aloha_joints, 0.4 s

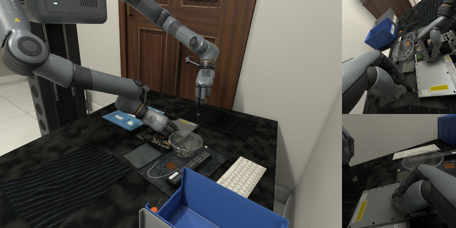R joints 35 12 -80 74 150 43 -27, 473 162 533, 25 74 -63, 95 -32 1, 0, tips 18 39 123, 24 50 125, 6 44 71, -13 40 63. L joints 15 61 -34 100 85 -47 -47, 523 273 634, 6 -1 -100, -44 90 -3, 8, tips 16 -34 123, 24 -57 124, 6 -59 124, -14 -43 56. Torso joints 526. Base. Camera 882 -468 960, -50 74 -44, 81 59 7
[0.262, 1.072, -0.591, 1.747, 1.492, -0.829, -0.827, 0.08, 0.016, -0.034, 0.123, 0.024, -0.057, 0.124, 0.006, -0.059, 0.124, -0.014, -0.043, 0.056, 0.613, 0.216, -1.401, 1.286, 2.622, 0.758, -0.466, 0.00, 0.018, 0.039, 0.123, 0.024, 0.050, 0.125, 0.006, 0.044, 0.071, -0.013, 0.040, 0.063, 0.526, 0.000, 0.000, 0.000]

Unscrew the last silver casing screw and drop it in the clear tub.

[0.573, 0.889, -0.656, 1.299, 1.786, -1.410, -1.617, 0.00, 0.022, -0.069, 0.106, 0.023, -0.039, 0.116, 0.006, -0.040, 0.114, -0.013, -0.042, 0.057, 0.611, 0.212, -1.403, 1.278, 2.619, 0.757, -0.466, 0.00, 0.016, 0.039, 0.122, 0.024, 0.051, 0.125, 0.006, 0.044, 0.072, -0.013, 0.040, 0.063, 0.526, 0.000, 0.000, 0.000]
